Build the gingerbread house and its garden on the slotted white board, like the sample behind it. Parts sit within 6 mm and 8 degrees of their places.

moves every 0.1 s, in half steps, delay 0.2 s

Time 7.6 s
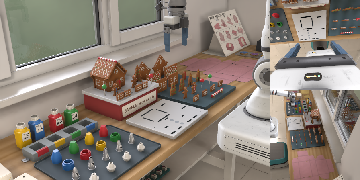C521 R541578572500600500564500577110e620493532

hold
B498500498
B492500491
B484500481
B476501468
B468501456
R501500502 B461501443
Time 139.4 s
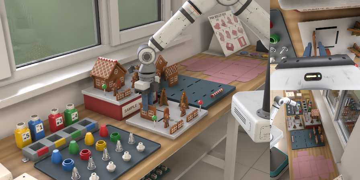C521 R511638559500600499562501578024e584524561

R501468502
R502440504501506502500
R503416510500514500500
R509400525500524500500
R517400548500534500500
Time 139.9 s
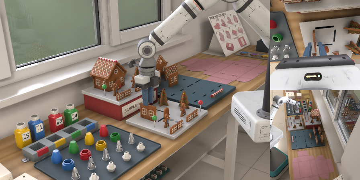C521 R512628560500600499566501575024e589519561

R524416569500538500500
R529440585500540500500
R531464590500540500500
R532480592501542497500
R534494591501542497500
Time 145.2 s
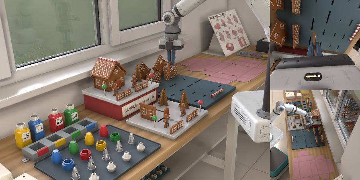C521 R543616639500600500594500467006e609510593

R482480426500460500500
R482484426500460500500
R481486428498460501500
R482488430499460498500
R482490430500460500500
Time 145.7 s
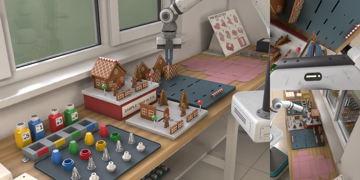C521 R538611621500600500600500502006e610507584

R483492427500460500500
R482496426498460501500
R481502424498460501500
R481510424500460500500
R481520424500462500500
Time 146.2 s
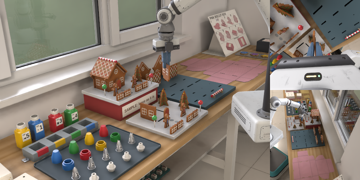C521 R533609602500600500593500536006e610506577

R481532424500462500500
R482548430500460500500
R485564440500460500500
R489574456497466499500
R493572474498474501500
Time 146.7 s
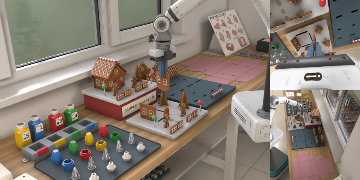C521 R528617584500600500575500566006e603509571

R498560488498482501500
R500544496
R499526498500498500500
R500512500
hold
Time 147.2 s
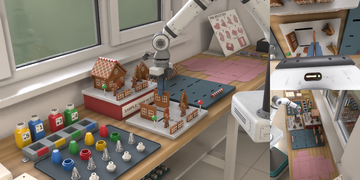C521 R527632579500600499562501578006e596514570

hold
hold
R500502500
R501506497
R501512497
R502514499
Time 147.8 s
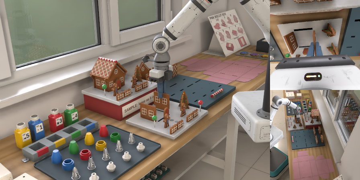C521 R527634579500600499562500578006e596514570

R501516502
R500516500
R500514500
R500510500
hold
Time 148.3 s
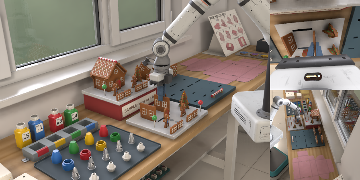C521 R527638578500600499562500578006e594516570

hold
hold
R500500500500500500518
hold
hold
hold
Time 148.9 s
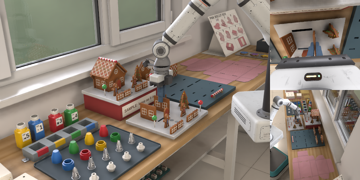C521 R527638578500600499562500578015e593516570

hold
hold
R500490500
R500470500
R500442504500506500500
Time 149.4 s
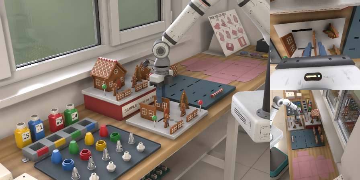C521 R527638578500600499562500578024e593516570

R498416513500516500500
R494406526500526500500
R488410545500534500500
R486426562500540500500
R483444573500542500500
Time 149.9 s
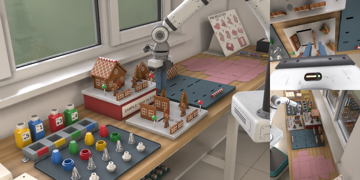C521 R526619583500600499574501567024e602510571

R484462578500540500500
R482474579502540499500
R484482578502540499500
R483488576500540500500
R483494576500540500500
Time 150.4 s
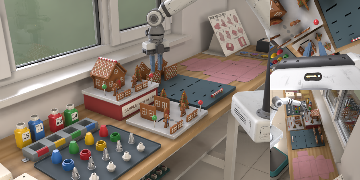C521 R522608603500600500593500536024e602511579

R483498576500540500500
R484500575500540500500
R484502575500540500500
R484504575502540499500
R483508576502540499500
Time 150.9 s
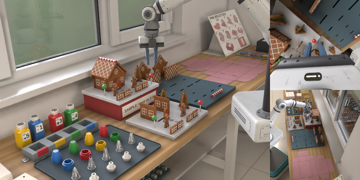C521 R518608622500600499600500502024e597517588

R483508576501540502500
R482508579501540502500
R483508580500540500500
R480510584500540500500
R480512589500540500500
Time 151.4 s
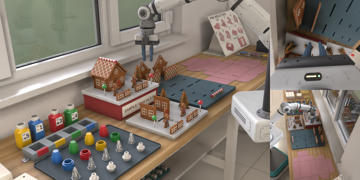C521 R513609642500600499594500467024e591527599

R481514593503540501500
R480518589503534501500
R483522576500528500500
R488522557500518500500
R493522536500510500500
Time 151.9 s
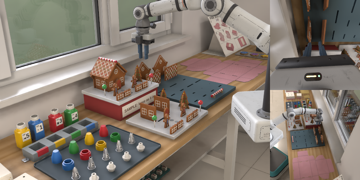C521 R509613664500600499579499439024e584545612

R495516516
R498508505
hold
hold
hold
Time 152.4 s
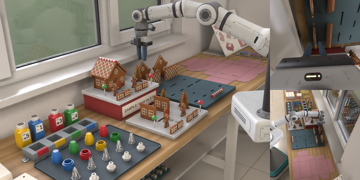C521 R508617669500600499576499435024e583552615

R499516498
R499532498
R499540498
R500536500
R502526499
